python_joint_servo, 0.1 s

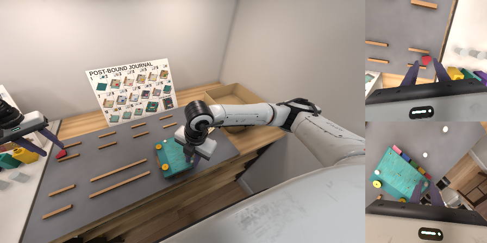R joints 63 42 -75 126 -109 99 135, 338 -141 57, 0 0 -100, -81 -58 0, 25. L joints 80 42 -80 54 -98 88 -147, 589 394 75, 0 0 -100, -36 93 0, 49. Torso joints 359. Base. Camera 145 -28 528, 64 -24 -73, -35 -94 0
right.servo_j([1.096, 0.724, -1.309, 2.203, -1.894, 1.720, 2.356])
right.gripper.move(0.025)
left.servo_j([1.400, 0.733, -1.399, 0.942, -1.707, 1.540, -2.571])
left.gripper.move(0.049)
torso.move(0.359)
base.move(0.000, 0.000, 0.000)

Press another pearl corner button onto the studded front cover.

right.servo_j([1.100, 0.724, -1.305, 2.205, -1.889, 1.724, 2.358])
